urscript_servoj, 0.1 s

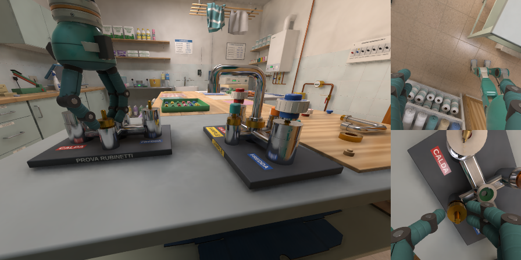R joints 122 42 -93 92 -75 78 -63, 495 -23 940, 3 -2 -100, 72 -70 3, 30, tips 0 -24 145, 12 23 146, -12 23 146. L joints 99 118 -49 124 -56 106 -51, 301 380 1116, 0 0 -100, 0 -100 0, 126, tips 0 75 145, 12 -74 147, -12 -74 147. Torso joints 433. Base. Head -30 20. Camera 184 -47 1010, 81 -47 -34, -50 -87 0
servoj([2.1235, 0.7265, -1.6159, 1.5997, -1.3099, 1.3530, -1.1010]) # right
rq_move(194) # right
set_thumb([0.000, -0.024, 0.145]) # right
set_index([0.012, 0.023, 0.146]) # right
set_middle([-0.012, 0.023, 0.146]) # right
servoj([1.7357, 2.0532, -0.8488, 2.1588, -0.9704, 1.8415, -0.8900]) # left
rq_move(0) # left
set_thumb([0.000, 0.075, 0.145]) # left
set_index([0.012, -0.074, 0.147]) # left
set_middle([-0.012, -0.074, 0.147]) # left
set_torso([0.433])
set_base([0.000, 0.000, 0.0000])
set_head([-0.5231, 0.3488])

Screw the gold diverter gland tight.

servoj([2.0917, 0.7410, -1.5713, 1.6152, -1.3407, 1.3685, -1.5795]) # right
rq_move(192) # right
set_index([0.012, 0.024, 0.146]) # right
servoj([1.7352, 2.0523, -0.8490, 2.1586, -0.9709, 1.8413, -0.8895]) # left
